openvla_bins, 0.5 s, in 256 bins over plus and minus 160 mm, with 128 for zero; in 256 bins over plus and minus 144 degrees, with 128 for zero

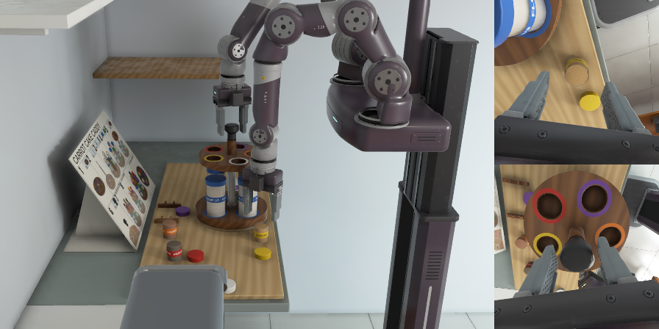R -42 -98 1634, -2 93 37, 93 -12 35, 54. L 39 126 1565, -2 93 37, 88 19 -44, 70. Base. Camera 798, 1 -93 -37

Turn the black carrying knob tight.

128 128 128 129 77 108 147 128 128 128 128 128 128 191 128 128 128
